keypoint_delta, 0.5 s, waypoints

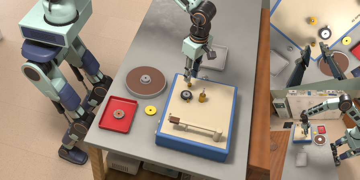R 227 894 872, 0 100 -1, -74 0 -68, 32. Base. Camera 1822, 1 75 66, 100 -1 0

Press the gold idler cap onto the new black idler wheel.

R503522509501501501501501501 B500500500
